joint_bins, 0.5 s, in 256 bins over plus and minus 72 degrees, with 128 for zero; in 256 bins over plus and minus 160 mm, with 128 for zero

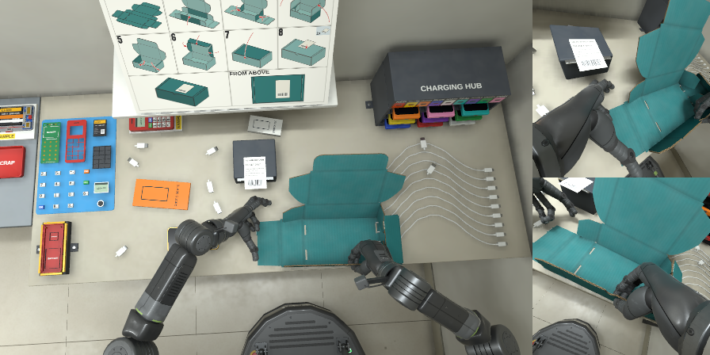R joints 40 37 -40 122 44 -91 63, 422 -111 868, -20 31 -93, 98 0 -21, 0, tips 15 35 123, 22 47 124, 5 47 123, -11 43 56, -22 41 51. L joints 59 44 -59 84 98 -58 34, 518 122 875, -41 -68 -60, -91 24 34, 96, tips 15 36 106, 21 -130 107, 4 -130 108, -13 -58 112, -27 -57 110. Torso joints 267. Base. Camera 421 124 1984, 22 -1 -98, -6 -100 0

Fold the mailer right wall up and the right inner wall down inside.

128 128 128 128 128 128 128 0 128 128 128 128 128 128 128 128 128 128 128 128 128 128 128 129 120 122 132 119 134 140 255 128 128 128 128 128 128 128 128 128 130 139 119 133 140 122 129 128 128 128
